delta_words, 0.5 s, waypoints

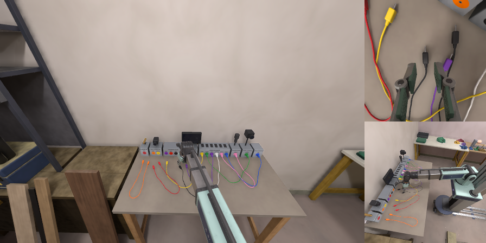R -9 773 691, -17 95 28, 85 0 52, 30. Base. Camera 1691, 0 50 86, 100 0 0

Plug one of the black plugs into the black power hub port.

R left 4 down 58 away 6 ccw 1 B500500500
